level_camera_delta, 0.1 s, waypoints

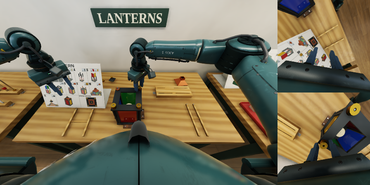R 1 364 363, -1 100 0, -64 0 -77, 34. L -339 313 293, 0 100 -1, -70 0 -72, 40. Base. Head 0 49. Camera 566, 0 75 66, 100 0 0

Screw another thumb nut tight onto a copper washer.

R500500500500517500466 L501501500 B500500500 E500497
